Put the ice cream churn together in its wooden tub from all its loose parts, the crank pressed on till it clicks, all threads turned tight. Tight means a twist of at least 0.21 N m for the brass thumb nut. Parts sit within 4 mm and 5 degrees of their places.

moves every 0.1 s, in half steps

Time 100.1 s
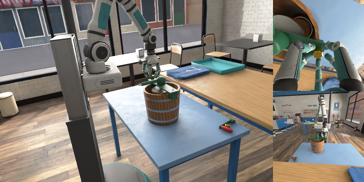C521 R517602577500600500515500599039t500472646i526492647m516522647r484523647l474491647e466460539

R499498498500396500500
R499498498500396500500
R499498498500394500500
R499498498500394500500
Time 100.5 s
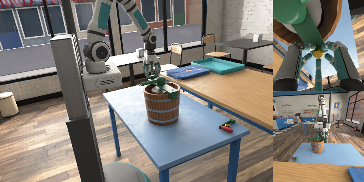C521 R517602577500600500440500580039t500472646i526492647m516522647r484523647l474491647e466460539

R499498498500396500500
R499500498500396500500
R499500498500396500500
R499498498502396501500
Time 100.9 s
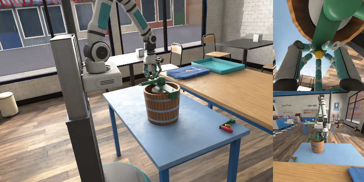C521 R517602577500600499401500513039t500472646i526492647m516522647r484523647l474491647e466460539

R499498498502396501500i499500500m500499500r500499500
R499500498500422500500t500503500i496501500m498496500r502496500l504501500
R499502498500464500500t500504500i495501500m497495500r503496500l505502500
Rt500504500i495502500r503496500
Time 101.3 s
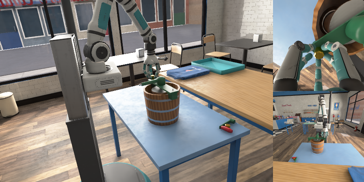C521 R517603577500600499409499459034t500475646i524492647m515520647r485520647l476492647e467460539

Rt500504501i495502500m497496500r504496500l505502500
R499498498501528498500t500504501i496501500r503496500l504502500
R498498499501572498500t500501500i498500499m499498499r501499499l501500499
R498498499500598500500t500506496i489503494m492490493r506491494l510503494
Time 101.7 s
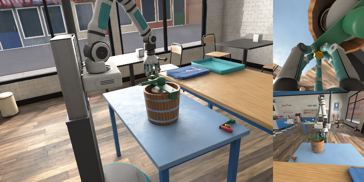C521 R517603577500600500401500483026t500479647i520493647m513517648r488517647l481494647e467460539

R499498498500604500500t500503499i498501499m498498499r501498499l501500500
R499498498500604500500t500504498i495504497m496496498r503496498l503501499
R499498498500604500500t500510496i487507493m492490494r508489494l511503495
R499498498500606500500t500517491i477510486m486481486r514481486l521507487
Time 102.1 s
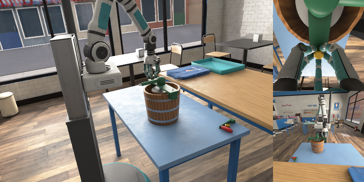C521 R517603577500600500418500558024t500480646i519492646m512516647r489516646l482494645e467460539

R498498499500606500500i477510485m485481485r514480485l521507486
R496498499500604500500t500515492i480510487m487483488r512482488l519505489
R496496499500604500500t500513493i482510489m488485489r511484489l517504490
R496496499500606500500i483510489m489486490r511485490
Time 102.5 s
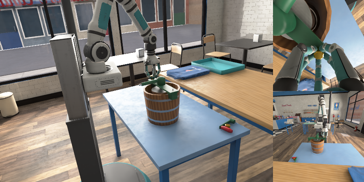C521 R517603576500600500484500599022t500481646i518492646m512515646r489515646l483495645e467460539

R496496499502606501500t500512494i484510490m490487491r511486491l516504491
R496496499502604501500r510487491l515503491
R496496499500604500500i485510491m490487492
R498498501500606500500t500511494i486510491m491488492r510487491l515503492
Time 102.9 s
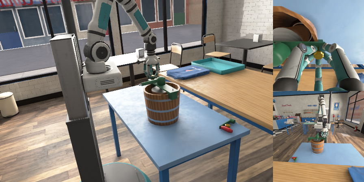C521 R517603576500600500559500581022t500481646i518492646m511515646r489515646l483495645e467460539

R498496501500606500500
R498496501500604500500t500511495i487509492m492488493r510488492l515503492
R498498501502604501500
R498496501502606501500t500510495m493488493
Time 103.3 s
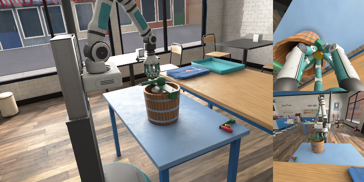C521 R517603576500600500599500515022t500481646i518493646m511516646r488515646l483495645e467460539

R498496501500606500500
R499498502500604500500t500509495i489508493m494488493r509489492l513502493
R499496502501604498500t500508496i489508494m494489494r509489493
R499496502501604498500i490508494r509490493l512501494
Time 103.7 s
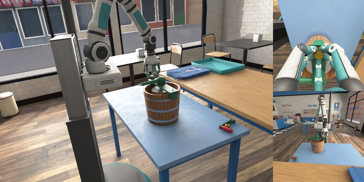C521 R517603576500600500580500440023t500481646i518493646m511516647r488516646l483495645e467460539

R499496502502606501500
R500496500502606501500
R500496500500604500500
R500496500501604498500
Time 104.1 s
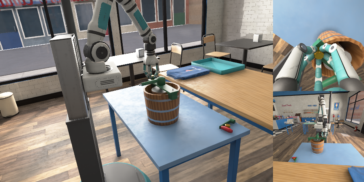C521 R517603576500600500513500401023t500481646i518493646m512516647r489516646l483495645e467460539

R500496500501606498500
R500496500500606500500
R500496500500592500500
R501496498500552500500
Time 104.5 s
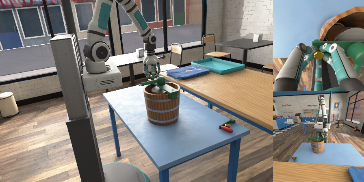C521 R517603577500600499441499419023t500481646i519493646m512516647r489516646l483495645e467460539

hold
Rt500506497i491508494m494490494r507490494l510501494
Rt500504498i494507496m496492496r505492496l508500496
Rt500503499i496505498m497495498r503495498l505500498
Rt500501500i499501500m499499500r501499500l501500500
Rt500500499i500499500m500500499r500500499l499500500
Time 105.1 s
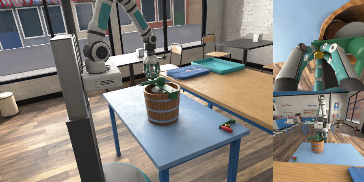C521 R517603577500600499436499423025t500480647i520493647m512517648r488517647l482495646e467460539

R499496498t500500499m500500499r500500499
R499496498501488498500t500499499i501500499m501500499r500500499
R499498498500448500500t500499500m501500500r500501500l499499500
R499498498500412500500t500496500i504499500m502503500r499503500l497499500
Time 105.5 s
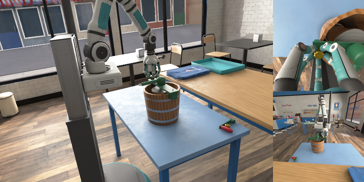C521 R517603577500600499458499409028t500479646i520493646m513518647r487518647l481494646e466460539

R499498498502398501500t500494500i506498500m505506499r496505499l493497500
R499498498502394501500t500494500i506499500m504505499r496504499
R499498498500394500500m502503500r497503500l495498501
R499498498500396500500
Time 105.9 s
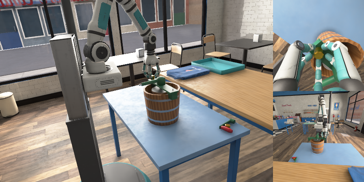C521 R517602577500600500535500406040t500473646i526491646m517523646r484522646l474492646e466460539

R499498498500396500500
R499498498500396500500
R499498498500396500500
R499498498500394500500
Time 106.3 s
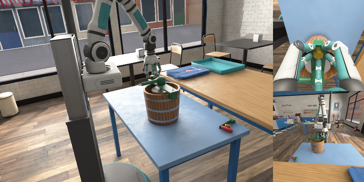C521 R517602577500600500591500459040t500472646i527491646m517523647r484523646l474492647e466460539

R499498498500394500500
R499498498500396500500
R499500498502396501500
R499500498502396501500
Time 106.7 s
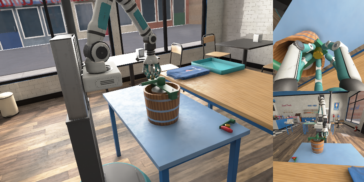C521 R517603577500600501593500536040t500472646i527491646m517523647r484523646l474492647e466460539

R499498498500394500500
R499498498500394500500
R498498499500396500500
R499498498500396500500
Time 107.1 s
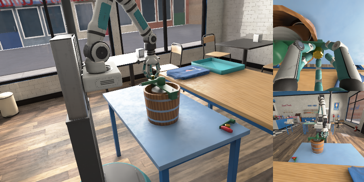C521 R517602577499600500540500592040t500472646i527491646m517523647r484523646l474492647e467460539

R499498498501394498500
R499498498501394498500
R499498498500396500500
R499498498500396500500
